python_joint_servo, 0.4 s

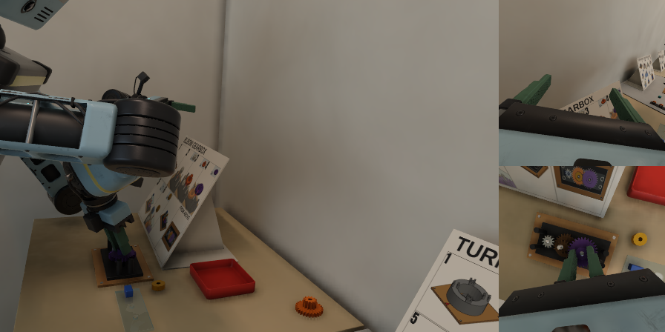R joints 115 16 -112 128 -130 70 -94, 359 8 60, 31 23 -92, 60 -80 0, 20. L joints 47 18 18 134 59 -75 158, 516 264 348, 84 -53 -6, -54 -82 -18, 110. Torso joints 414. Base. Camera 367 -894 428, 29 94 -19, 96 -28 7
right.servo_j([2.004, 0.280, -1.962, 2.239, -2.260, 1.219, -1.641])
right.gripper.move(0.020)
left.servo_j([0.826, 0.318, 0.315, 2.344, 1.026, -1.313, 2.764])
left.gripper.move(0.110)
torso.move(0.414)
base.move(0.000, 0.000, 0.000)

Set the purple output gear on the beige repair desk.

right.servo_j([2.100, 0.222, -1.874, 2.249, -2.111, 1.228, -1.687])
right.gripper.move(0.015)
left.servo_j([0.831, 0.320, 0.316, 2.344, 1.028, -1.314, 2.766])
torso.move(0.413)
